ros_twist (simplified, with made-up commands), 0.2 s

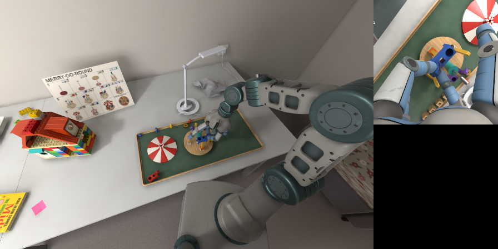R 380 117 929, -10 25 -96, 92 40 1, 4, tips 0 -11 156, 98 0 155, 0 13 156, -97 0 156. Base. Head 8 55. Camera 11 173 1525, 57 8 -82, 14 -99 0

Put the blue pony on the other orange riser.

twist: {linear: {x: 0.001, y: 0.000, z: -0.014}, angular: {x: 0.00, y: 0.00, z: 0.00}}
gripper: {position: 0.000}
thumb: {thumb_x: 0.000, thumb_y: 0.000, thumb_z: 0.000}
index: {index_x: 0.000, index_y: 0.000, index_z: 0.000}
middle: {middle_x: 0.000, middle_y: 0.000, middle_z: 0.000}
ring: {ring_x: 0.000, ring_y: 0.000, ring_z: 0.000}
cmd_vel: {linear: {x: 0.000, y: 0.000}, angular: {z: 0.00}}
head: {pan: 0.00, tilt: 0.00}
